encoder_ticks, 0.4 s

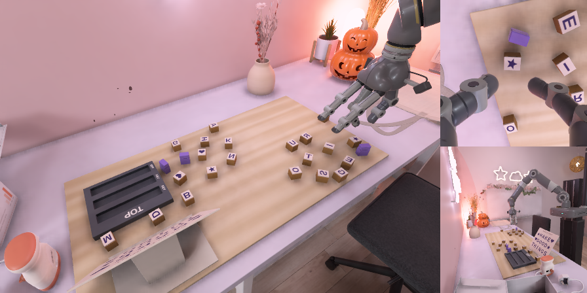R joints 52 43 1 97 -11 48 -134, 430 -437 111, 2 4 -100, 35 93 4, 34, tips 0 -30 176, 30 124 157, 0 27 178, -30 124 157. Torso joints 780. Base. Camera 244 214 510, 61 -44 -66, -62 -78 -5
2636,2537,2062,3148,1927,2596,522,34,0,-30,176,30,124,157,0,27,178,-30,124,157,780,0,0,2048

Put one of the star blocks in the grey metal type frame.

2634,2530,2060,3149,1927,2603,520,34,0,-30,176,30,125,157,0,27,178,-30,125,157,764,0,0,2048
